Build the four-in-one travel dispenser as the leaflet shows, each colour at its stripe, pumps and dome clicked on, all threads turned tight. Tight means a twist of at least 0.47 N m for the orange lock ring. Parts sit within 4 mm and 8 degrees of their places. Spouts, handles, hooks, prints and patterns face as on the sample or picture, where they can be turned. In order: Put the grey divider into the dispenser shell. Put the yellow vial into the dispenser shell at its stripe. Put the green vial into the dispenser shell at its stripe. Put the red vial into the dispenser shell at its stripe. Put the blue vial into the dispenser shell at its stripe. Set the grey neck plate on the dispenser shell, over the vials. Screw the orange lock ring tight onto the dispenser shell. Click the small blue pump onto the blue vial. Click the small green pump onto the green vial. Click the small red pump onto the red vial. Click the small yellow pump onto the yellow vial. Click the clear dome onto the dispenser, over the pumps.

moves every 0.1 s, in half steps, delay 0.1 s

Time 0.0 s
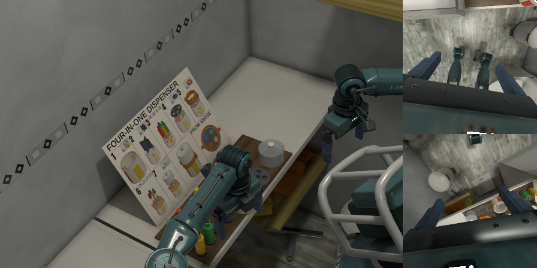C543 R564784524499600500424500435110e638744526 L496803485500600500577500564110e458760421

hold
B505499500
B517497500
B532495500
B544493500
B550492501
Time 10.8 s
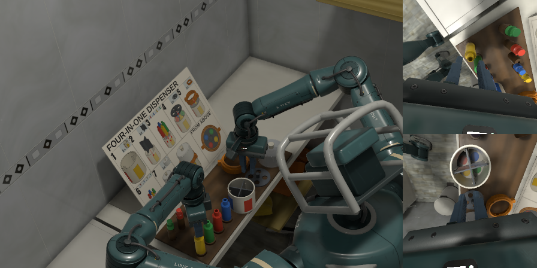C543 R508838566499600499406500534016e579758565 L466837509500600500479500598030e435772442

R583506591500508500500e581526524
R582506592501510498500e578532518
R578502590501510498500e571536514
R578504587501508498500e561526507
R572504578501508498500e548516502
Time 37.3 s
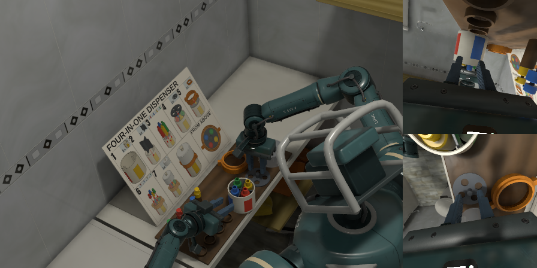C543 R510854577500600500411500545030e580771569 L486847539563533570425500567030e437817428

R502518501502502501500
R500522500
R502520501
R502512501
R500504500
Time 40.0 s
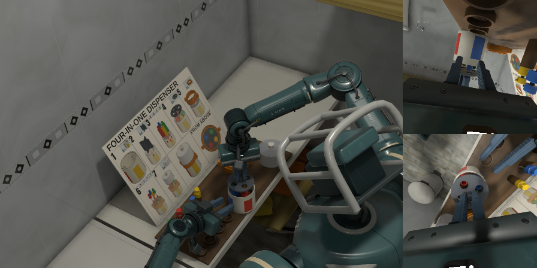C543 R497835551498600501402499480011e570762564 L486847539563533570426500567030e437817428

R502504501498502499500
R503510500498504499500
R501516498
R501518498
R500518500
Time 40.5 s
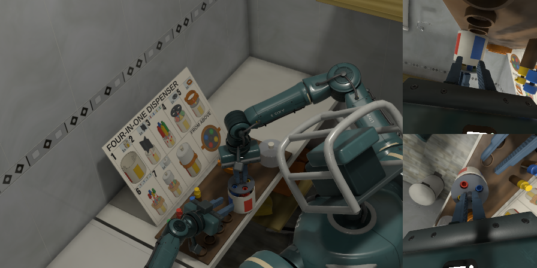C543 R498838551499600500402499482011e570764564 L486847539563533570426500567030e437817428

R500518500
R497510500
R498504499
R500500500
hold
R502500501500500500540 L500500500500500500540
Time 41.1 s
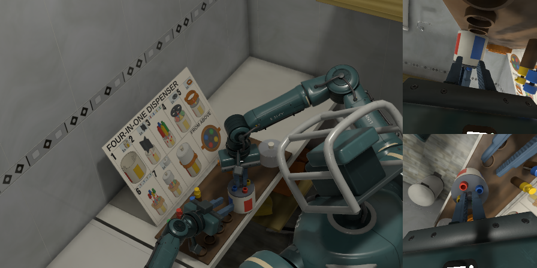C543 R497840551499600500402499482011e569765564 L486847539563533570426500567030e437817428

R500498500500500500540 L500500500500500500540
R500496500500500500540 L500500500500500500540
R500494500500500500540 L500500500500500500540
R499494502500500500540 L500500500500500500540
R499494512500504500540 L500500500500500500537
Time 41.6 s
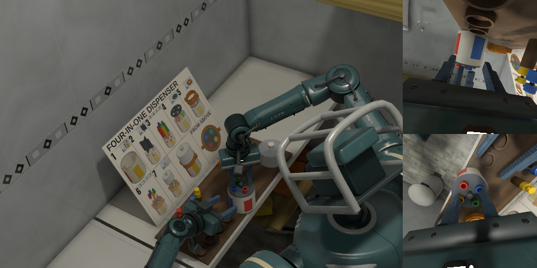C543 R497839551499600500402499482048e569764564 L486847539563533570426500567063e437817428

R498496528500512500540
R494512560500528500537
R493532589500540500500
R492542607500548500500
R491542609500550500500e477534501
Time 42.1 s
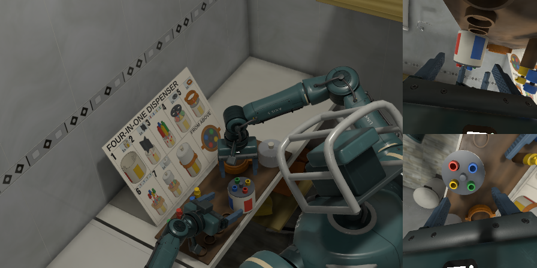C543 R496843567499600500400499506093e569770566 L486847539563533570426500567096e437817428

R490540608500550500500
R491536599502546501500
R494528574503534500500
R496516544503520500500
R496506519
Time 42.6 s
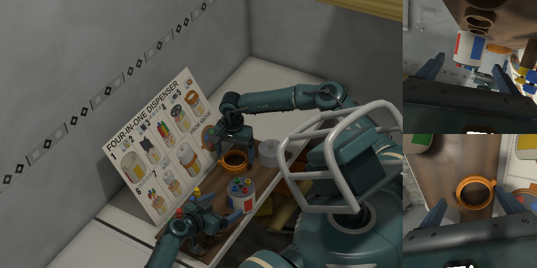C543 R494852592499600500410500544098e561780564 L486847539563533570425500567096e437817428

R498502506502502501500
hold
R500500500500500500500
hold
hold
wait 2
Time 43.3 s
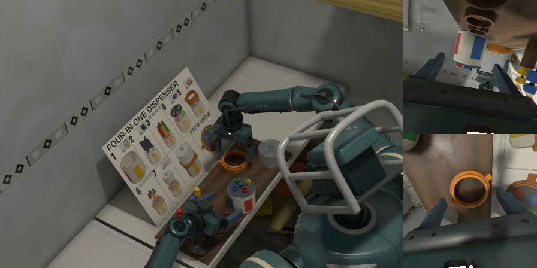C543 R493853593499600500411499547098e561780564 L486847539563533570426500567096e437817428

R500508500 L507508507
R500518500 L514518518
R500532500 L525526527
R500538500 L532530535
R500532500 L537530538
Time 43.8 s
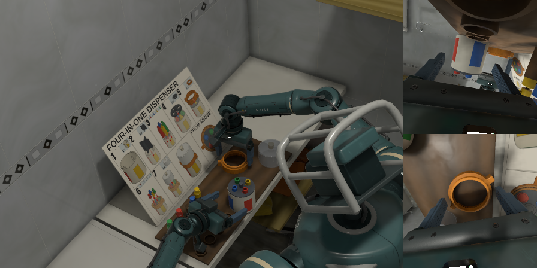C543 R493859593499600500411499547098e560784564 L491852545563533570426500567096e439821434

R502522501 L535524537
R502510501 L527516531
R500504500 L519512521
L510506510
hold
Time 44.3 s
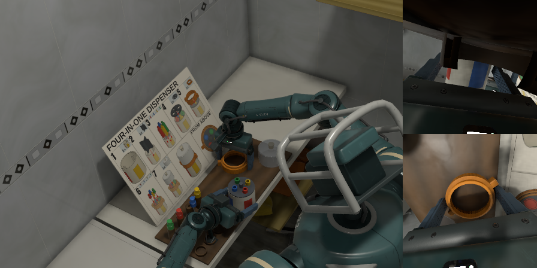C543 R493862593499600500411499547098e559786564 L498856552563533570426500567096e443824443

hold
hold
hold
R500500500499500502483 L500500500500500500477
hold
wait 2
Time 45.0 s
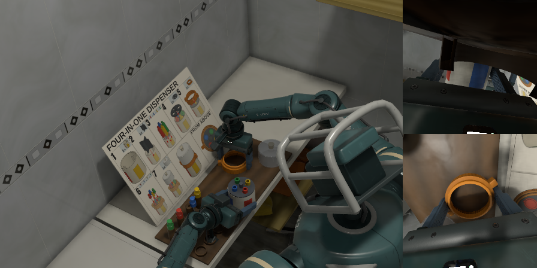C543 R493862593498600500411499547087e560786564 L498856552563533570425500567079e443824443

L500500500
R500500500500500500493
R501492498500498500500 L500500500500500500492
R501476496500494500500
R502454480501482498500
R504432453501460498500
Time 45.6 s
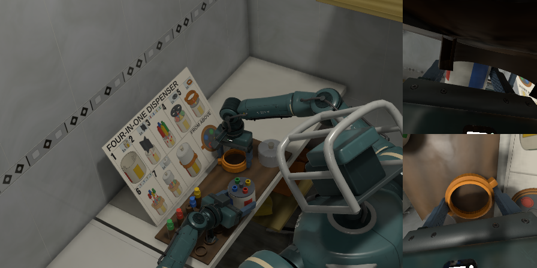C543 R494857591499600500408499540087e562782564 L498856552563533570426500567079e443824443

R505416435500442500500
R506410426500434500500
R507424417500426500500e528444498
R506450409498420499500e518458496
R508474403500414497500
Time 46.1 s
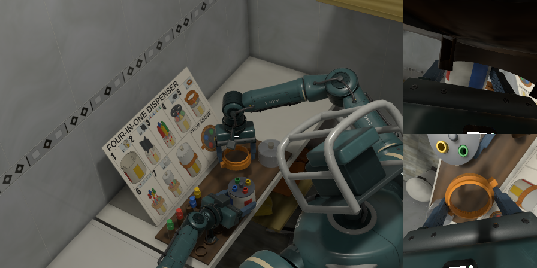C543 R495836570498600501403498476087e570767565 L498856552563533570426500567079e443824443

R510492404500414500500
R505502420500430500500
R504508446500452500500
R502508470500474500500
hold
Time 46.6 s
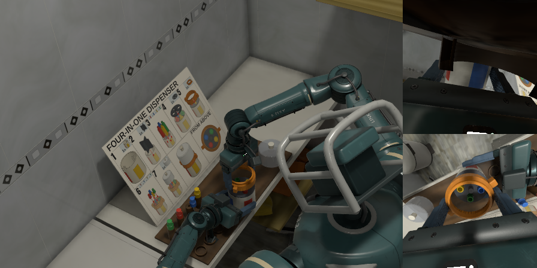C543 R497837551498600501431499427087e570766565 L498856552563533570425500567079e443824443

hold
hold
R500510500497500500500
R500520500496502499500
R502524501
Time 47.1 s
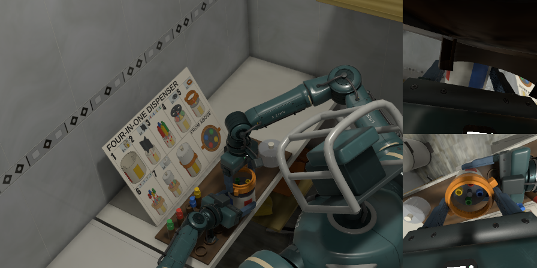C543 R497839551498600499431498427087e570767565 L498856552563533570425500567079e443824443

R500522500
R500512500
hold
hold
R501506498
R501510498501500498500
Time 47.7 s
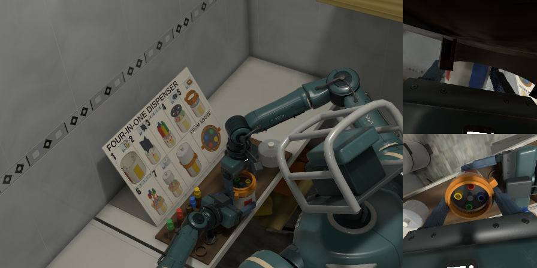C543 R497842551498600499431498427087e570769566 L498856552563533570425500567079e443824443

R500508500
R500504500
R500506500
R500508500e497496498
hold
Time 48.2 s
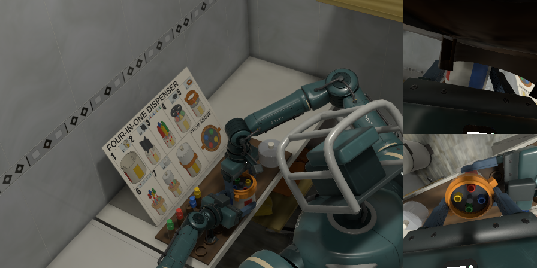C543 R498844551499600499431499427087e569769566 L498856552563533570425500567079e443824443

hold
hold
R500506500
R500510500
R500510500
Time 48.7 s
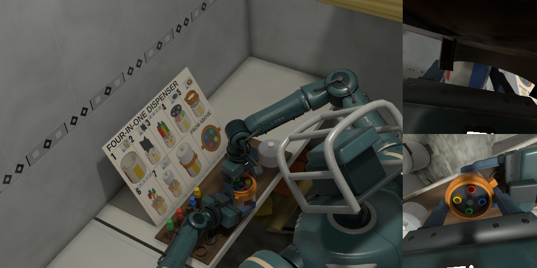C543 R497846551499600499431499427087e569770565 L498856552563533570425500567079e443824443

R500508500500504500500
R500508500500522500504
R500508500500546500500
R500508500500572500500
R500508500500592500500
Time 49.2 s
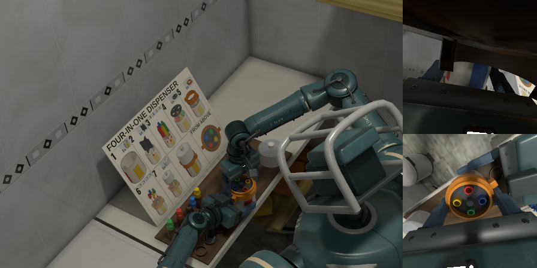C543 R497846551499600500412499453087e568769565 L498856552563533570426500567079e443824443

R500508500500600500500e495486494
R500508500500600500500e493484493
R502506501498600499500e495486494
R502506501498602499500
R502506501498602499500
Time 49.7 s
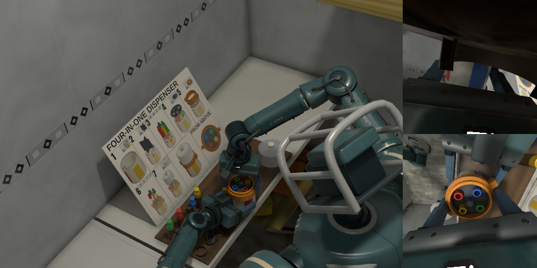C543 R497846551498600500410499544087e567765563 L498856552563533570426500567079e443824443

R502506501498602499500
R503506500498600499500e491482489
R503506500498600499500
R503506500498602499500
R503506500498602499500
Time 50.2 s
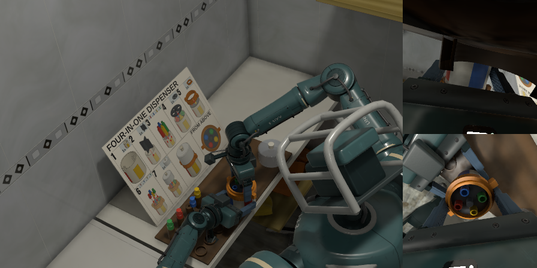C543 R497846551498600501485499599087e565760561 L498856552563533570426500567079e443824443

R503506500497600500500e497496498
R503506500497600500500
R503506500496602499500e498498499
R501506498496600499500e502508504
R501506498497600500500
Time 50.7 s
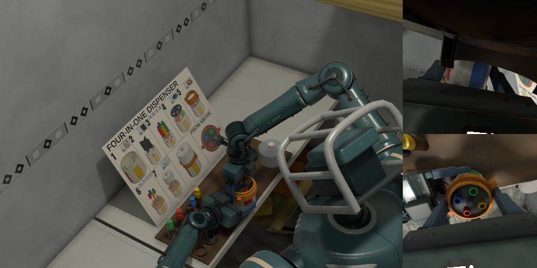C543 R497846551499600501572500570087e564758560 L498856552563533570426500567079e443824443

R501504498497600500500e504506505
R501504498497602500500
R501504498497602500500e505504503
R501504498499600502500e505504503
R501504498499598502500
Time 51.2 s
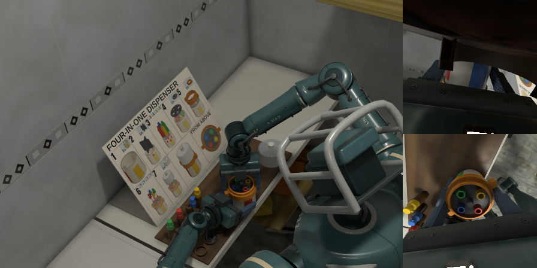C543 R497846551500600500598501482087e565758560 L498856552563533570426500567079e443824443

R501504498499580502500e502504504
R501504498499562502500
R500504500499534502500
hold
R500504500500502500500
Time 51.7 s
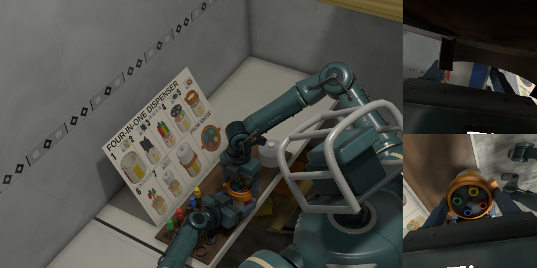C543 R497846551499600500580500440087e565758560 L498856552563533570426500567079e443824443

hold
R501504498500500500516
hold
hold
hold
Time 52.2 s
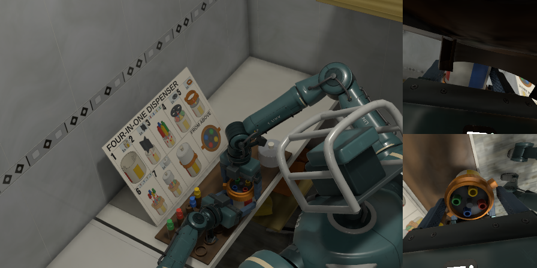C543 R498847551499600499580500440103e564759560 L498856552563533570426500567079e443824443

R499496502
R500480500
R500466500500498500500
R500476500500478500500
R499492502502454501500
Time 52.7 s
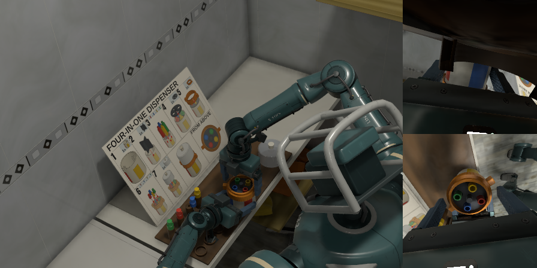C543 R498842551499600500584500446103e566757560 L498856552563533570426500567079e443824443

R500500500502434501500
R500500500500420500500
R500500500500414500500
R498500499500414500500
R500502500500416500500
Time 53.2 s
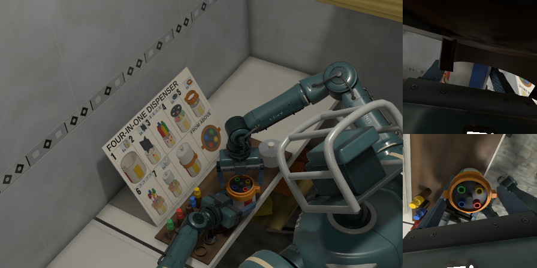C543 R497842551499600500599501517103e568761562 L498856552563533570426500567079e443824443

R500504500500414500500
R500518500500414500500
R500532500500416500500
R500524500499426502500
R500508500500442503500
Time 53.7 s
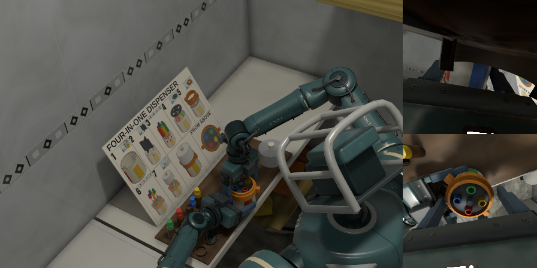C543 R497847551499600499558501582103e568768565 L498856552563533570426500567079e443824443

R500500500502468501500
hold
hold
hold
R500500500500500500478
hold
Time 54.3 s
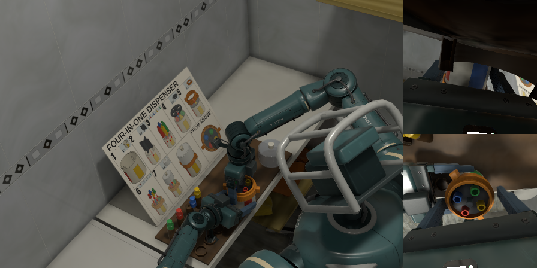C543 R497847551499600500546501589103e568769565 L498856552563533570426500567079e443824443

hold
hold
hold
hold
R500500500500512500492
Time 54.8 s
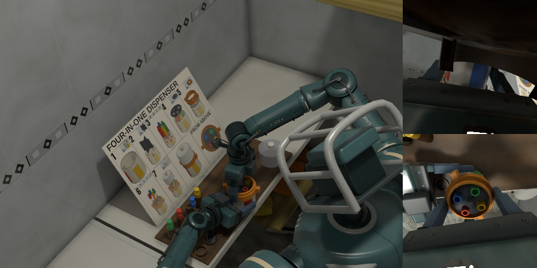C543 R497847551499600500546501589087e568769565 L498856552563533570426500567079e443824443

R500502500500536500500
R500504500498558499500e495488494
R500504500498576499500
R500504500500586500500
R500504500498588499500
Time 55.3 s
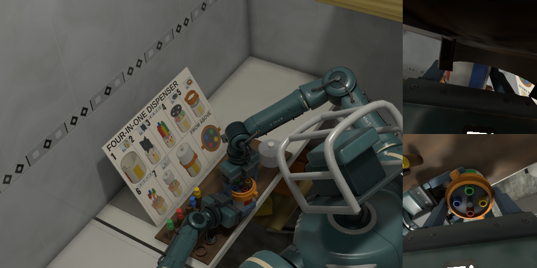C543 R497847551499600500587501550087e567766564 L498856552563533570426500567079e443824443

R500502500498588499500
R500502500500590500500
R502502501500586500500
R502502501498580499500
R502502501498568499500e494484491
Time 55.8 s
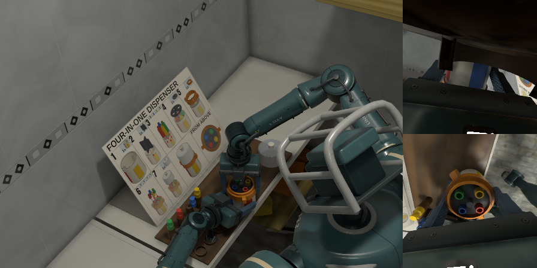C543 R497847551499600500596501471087e566762562 L498856552563533570426500567079e443824443

R503502500498554499500
R503502500498542499500
R502502501498532499500
R500502500500522500500
R500502500500512500500
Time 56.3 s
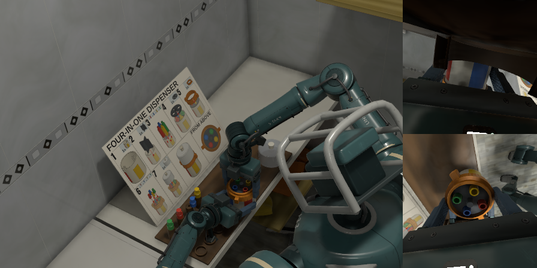C543 R497847551499600500582501442087e565760561 L498856552565533569427500568079e443825443

hold
hold
R499502502500508500513 L496500502500494500515
hold
hold
hold
